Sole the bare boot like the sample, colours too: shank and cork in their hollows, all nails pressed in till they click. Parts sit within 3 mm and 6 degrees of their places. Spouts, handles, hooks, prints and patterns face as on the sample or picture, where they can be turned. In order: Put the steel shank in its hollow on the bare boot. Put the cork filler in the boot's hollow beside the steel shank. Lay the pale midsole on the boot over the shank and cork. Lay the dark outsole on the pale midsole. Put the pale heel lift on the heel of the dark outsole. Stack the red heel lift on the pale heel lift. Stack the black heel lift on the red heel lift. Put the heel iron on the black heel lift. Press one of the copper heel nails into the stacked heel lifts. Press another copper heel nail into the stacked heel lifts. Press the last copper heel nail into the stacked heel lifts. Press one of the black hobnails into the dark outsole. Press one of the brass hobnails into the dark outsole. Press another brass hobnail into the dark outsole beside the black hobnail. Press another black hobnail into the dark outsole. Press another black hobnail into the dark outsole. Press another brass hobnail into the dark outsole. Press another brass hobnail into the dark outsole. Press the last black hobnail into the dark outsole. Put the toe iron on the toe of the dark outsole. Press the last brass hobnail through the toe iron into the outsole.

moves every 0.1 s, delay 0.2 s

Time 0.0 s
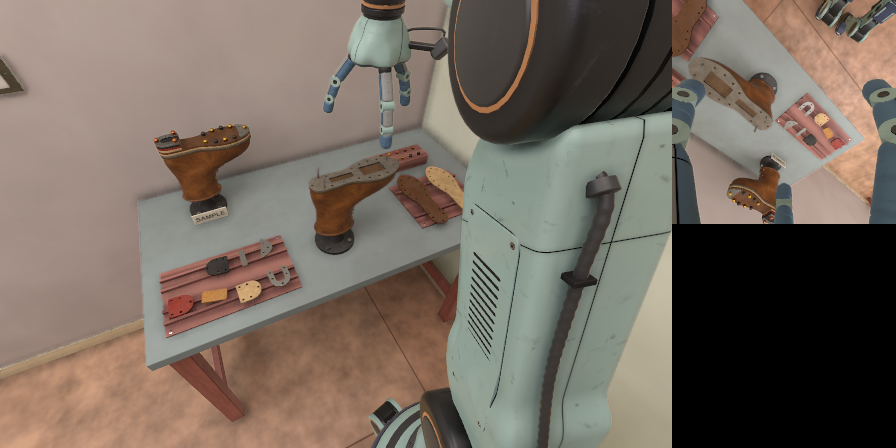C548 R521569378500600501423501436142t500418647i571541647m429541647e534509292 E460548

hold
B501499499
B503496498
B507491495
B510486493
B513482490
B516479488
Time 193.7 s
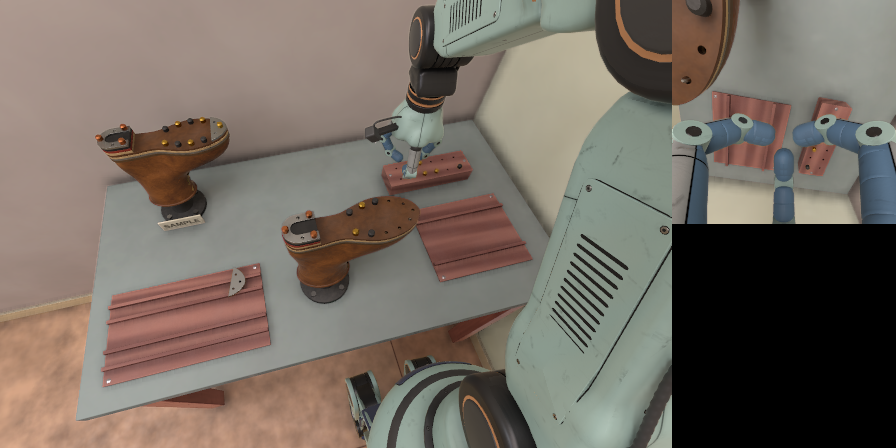C560 R543625360499600499506501600018t500483632i514509632m486508632e549513292 E486560

R525536533501492500500
R524536532501492499500
R523537531501492499500
R522538531501493500500
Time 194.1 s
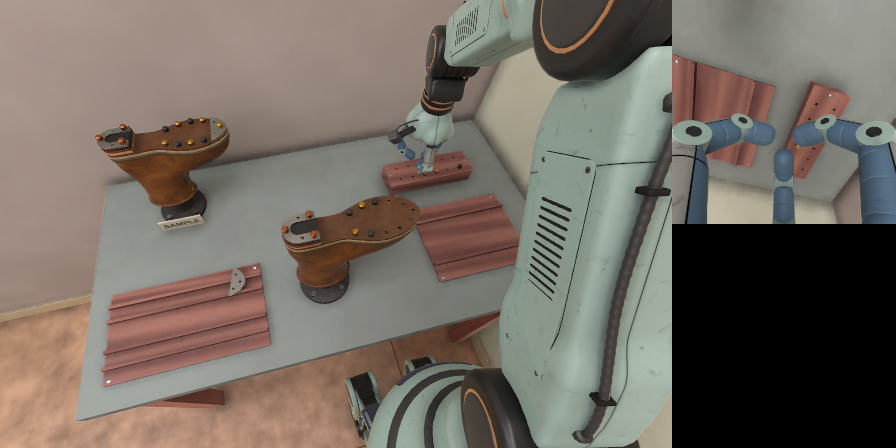C560 R552638373499600499495501600018t500483632i514509632m486508632e552521305 E486560

R521539530501493500500
R519539527501493500500
R515535522501493500500
R510528514501495500500
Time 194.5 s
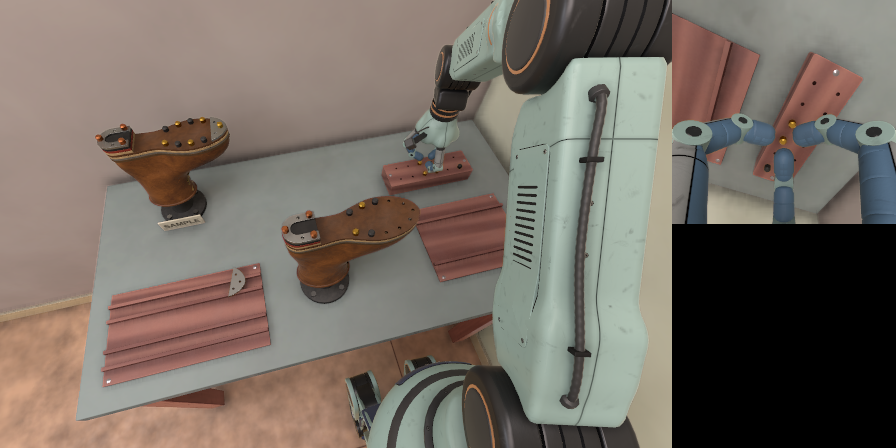C560 R562654386500600499484501599018t500483632i514509632m486508632e557537320 E486560

R505520507501497500500
R501510502
R500502500501499499500
hold
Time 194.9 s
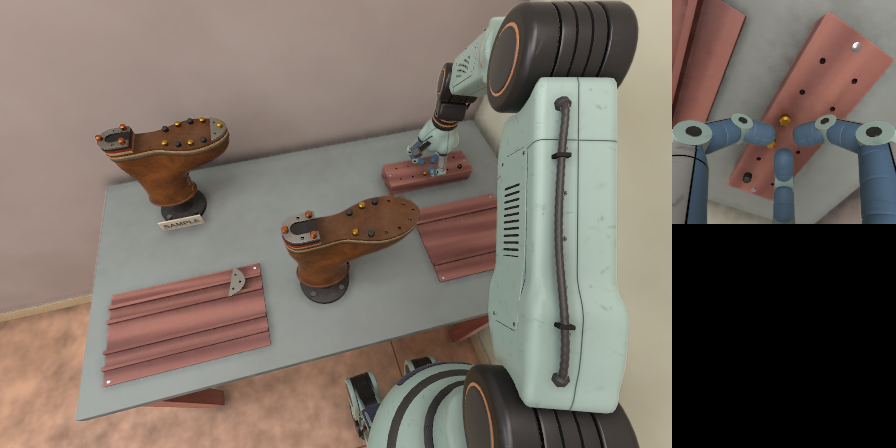C560 R567667393499600499476501597018t500483632i514509632m486508632e560548327 E486560

hold
R499506501
R499512501
R500513500
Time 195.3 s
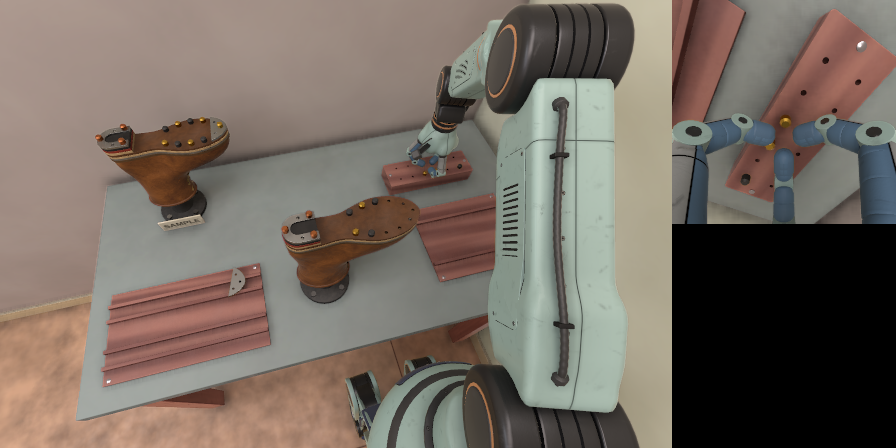C560 R567668393500600500475500597018t500483632i514509632m486508632e559548327 E486560

R500512500
R500511500
R500509500
hold
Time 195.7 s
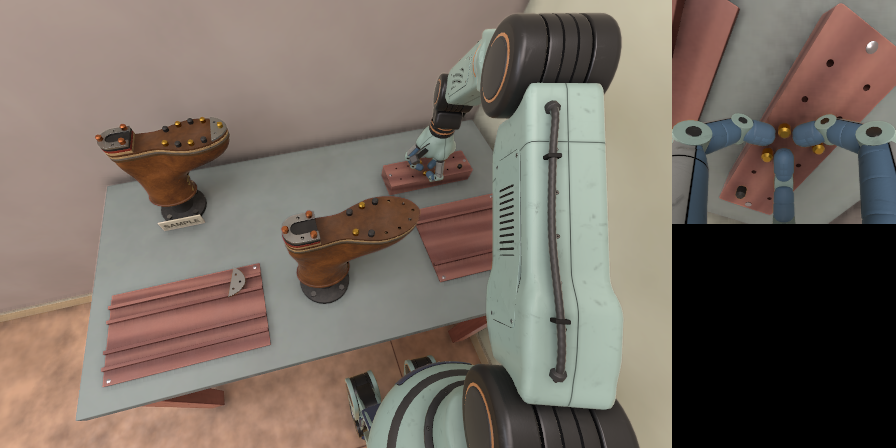C560 R567673393500600500475500597018t500483632i514509632m486508632e560552329 E486560

R500501501
Rt500505500i497497500m504498500
hold
Rt500505500i497497500
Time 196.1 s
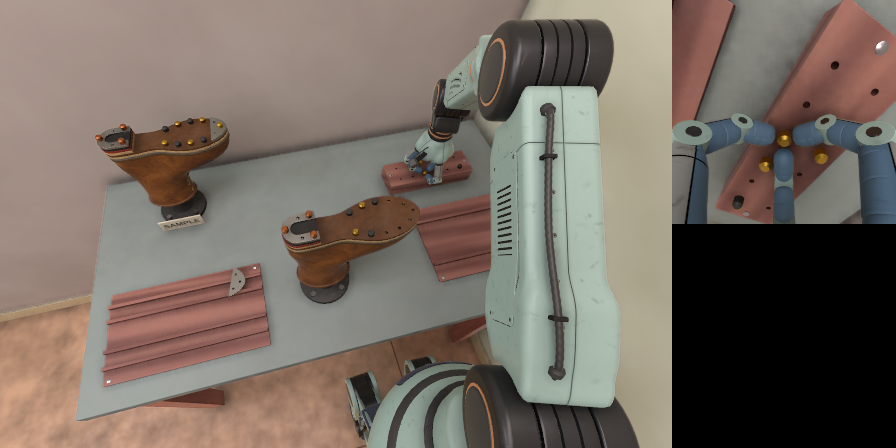C560 R567675394500600500475500597018t500483632i514509632m486508632e560553330 E486560

Rt500504500i496498500m504498500
Rt500499500i500500501m504498500
Rt500504497i494497496m506497496
Rt500514489i481489483m518490483
